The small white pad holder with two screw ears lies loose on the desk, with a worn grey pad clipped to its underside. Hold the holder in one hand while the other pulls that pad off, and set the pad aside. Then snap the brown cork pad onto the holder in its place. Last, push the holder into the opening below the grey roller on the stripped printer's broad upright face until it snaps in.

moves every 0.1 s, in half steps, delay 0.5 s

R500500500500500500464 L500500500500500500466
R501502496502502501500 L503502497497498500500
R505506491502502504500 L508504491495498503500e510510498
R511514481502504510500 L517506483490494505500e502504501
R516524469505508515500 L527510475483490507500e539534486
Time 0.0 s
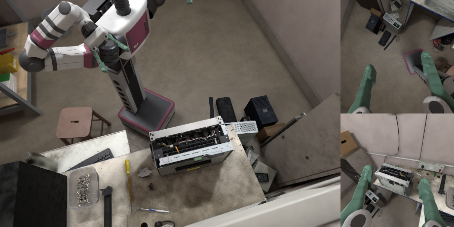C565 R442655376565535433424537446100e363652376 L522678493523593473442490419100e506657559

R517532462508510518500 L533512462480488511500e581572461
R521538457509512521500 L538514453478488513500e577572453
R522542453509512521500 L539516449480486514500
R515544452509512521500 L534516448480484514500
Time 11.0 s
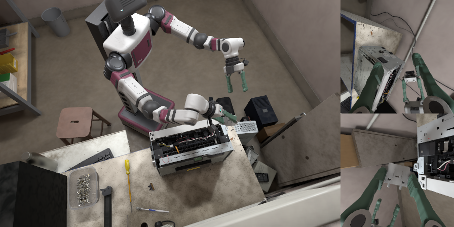C565 R558720346575567497435573521049e469719356 L573726385523559423568433469066e532726468

R509512529
R502504510503500500500
hold
hold
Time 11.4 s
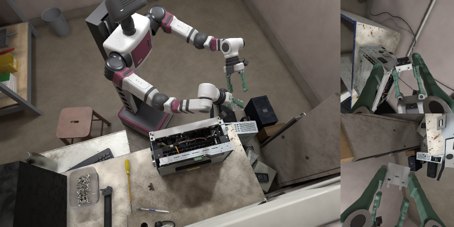C565 R569727366573568506433569528049e478721368 L573726385523559423568434469066e532726468

hold
L505510488
L510520477500502500500
L509522474
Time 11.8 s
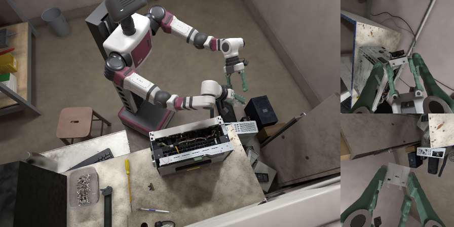C565 R572730373572569509432567531049e481723372 L573726385523559423568433469066e532726468

L508520475497502500500
L508518478
L507514482
L506512484
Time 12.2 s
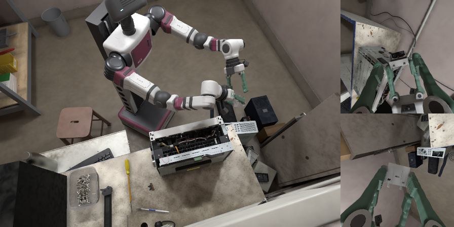C565 R572730373572569509432567531049e481722372 L574728383523559423568434469066e532726468

L503510484
hold
L500502497
hold
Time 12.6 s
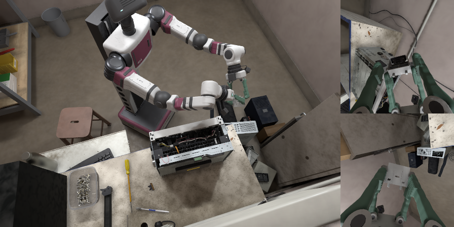C565 R572730373572569509432567531049e481722372 L576732378522559422568434469066e531724464

hold
hold
hold
L499500502500500500472
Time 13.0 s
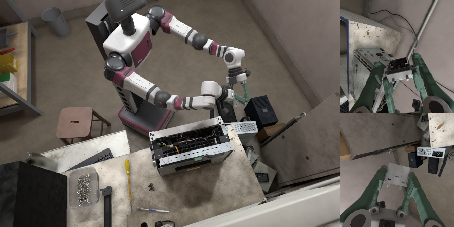C565 R572730373572569509432567531049e481722372 L577734375522559422568433469066e530722462

hold
hold
hold
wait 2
L500500500
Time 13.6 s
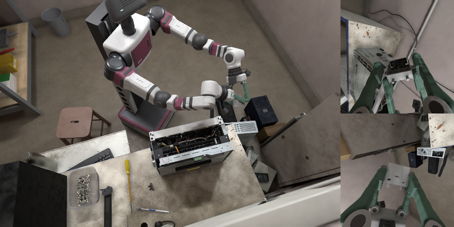C565 R572730373572569509432567531049e481722372 L577734375522559422568433469066e530722462

hold
hold
hold
hold
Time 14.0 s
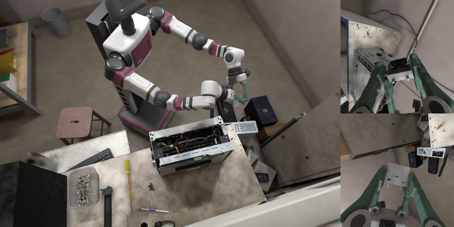C565 R572730373572569510432567531049e481722372 L577734375522558422568433469051e530722462

hold
hold
hold
R500500500500500500513
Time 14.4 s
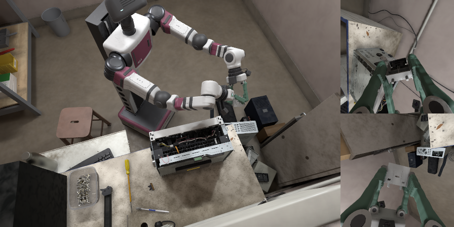C565 R572730373572569510432566531049e481722372 L577734375522558422568433469048e530722462

hold
R500498500
hold
hold
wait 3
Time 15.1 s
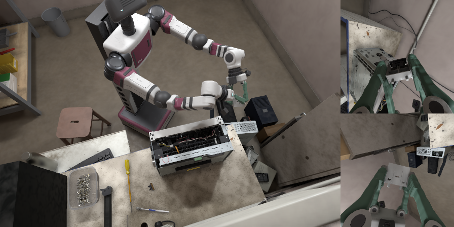C565 R572730373572569510432566531049e481722372 L577734375522559422568433469048e530722462

R497498500
R492494501
R483486498 L500498500501500498500
R476478498498498499500 L499498502501502496500
